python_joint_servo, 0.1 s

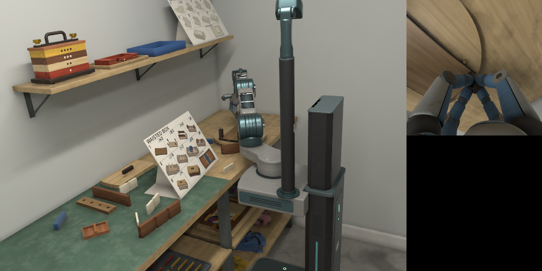R joints 31 30 54 42 -7 73 36, 499 -572 103, 12 -14 -98, -1 -99 15, 13, tips 0 -15 157, 16 0 156, 0 17 157, -17 0 157. Torso joints 578. Base. Camera -485 1410 817, 50 -79 -35, -86 -51 -9
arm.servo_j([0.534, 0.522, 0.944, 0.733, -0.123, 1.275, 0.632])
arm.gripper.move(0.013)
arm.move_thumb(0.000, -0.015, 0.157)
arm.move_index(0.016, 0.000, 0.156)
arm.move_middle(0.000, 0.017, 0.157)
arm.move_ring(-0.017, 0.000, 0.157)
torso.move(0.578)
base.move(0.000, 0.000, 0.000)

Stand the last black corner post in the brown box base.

arm.servo_j([0.526, 0.533, 0.941, 0.745, -0.121, 1.266, 0.627])
arm.gripper.move(0.000)
arm.move_thumb(0.000, 0.006, 0.145)
arm.move_index(-0.015, -0.001, 0.134)
arm.move_middle(-0.001, -0.015, 0.136)
arm.move_ring(0.016, -0.001, 0.135)
